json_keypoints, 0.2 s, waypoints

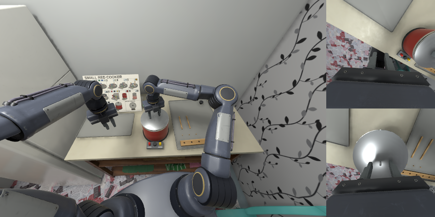R 469 -73 986, 0 0 -100, 14 -99 0, 48. L 414 160 1040, -1 0 -100, 24 -97 0, 22. Base. Head -14 47. Camera 50 -20 1503, 66 -17 -74, -25 -97 0
{"right": {"points": [468.9, -73.7, 1106.2, 463.8, -40.0, 986.3, 473.5, -106.8, 986.1]}, "left": {"points": [414.6, 159.9, 1160.0, 418.8, 139.3, 1039.9, 408.8, 180.2, 1040.0]}, "base": [0.0, 0.0, 0.000], "head": [-0.251, 0.825]}

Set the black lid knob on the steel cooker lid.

{"right": {"points": [468.9, -73.5, 1112.0, 463.9, -39.7, 992.1, 473.6, -106.6, 991.9]}, "left": {"points": [414.5, 160.0, 1160.0, 418.7, 139.5, 1039.9, 408.8, 180.4, 1040.0]}, "base": [0.0, 0.1, 0.000]}
